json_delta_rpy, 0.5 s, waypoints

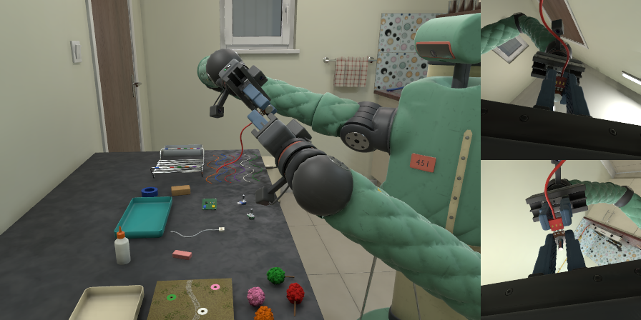R 651 -231 352, 42 86 -29, -73 13 -68, 15. L 672 -234 328, -42 -86 29, 73 -13 67, 15. Camera 1230 168 464, -75 -60 -30, -62 78 -1

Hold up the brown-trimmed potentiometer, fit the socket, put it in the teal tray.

{"right": {"position": {"x": -0.5, "y": -0.2, "z": 0.5}, "rotation": {"roll": -0.2, "pitch": 0.0, "yaw": 0.1}, "grip": 0.00}, "left": {"position": {"x": 0.6, "y": -0.2, "z": -0.8}, "rotation": {"roll": 0.4, "pitch": -0.2, "yaw": 0.2}, "grip": 0.46}}
